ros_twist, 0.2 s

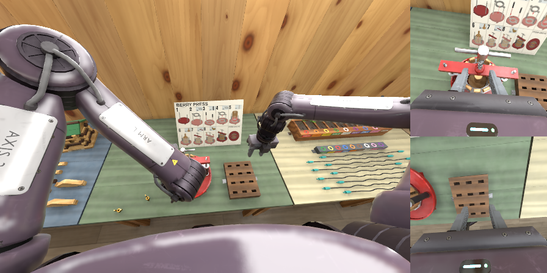R 437 -280 223, 0 1 -100, -2 -100 -1, 44. L 409 53 261, 70 0 -72, 1 -100 0, 44. Base. Camera 130 -12 778, 61 -6 -79, -10 -99 0

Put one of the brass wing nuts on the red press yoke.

right_twist: {linear: {x: -0.001, y: -0.005, z: -0.005}, angular: {x: 0.00, y: 0.00, z: 0.00}}
right_gripper: {position: 0.044}
left_twist: {linear: {x: -0.036, y: 0.110, z: -0.082}, angular: {x: -0.20, y: 0.39, z: 0.24}}
left_gripper: {position: 0.044}
cmd_vel: {linear: {x: 0.000, y: 0.000}, angular: {z: 0.00}}
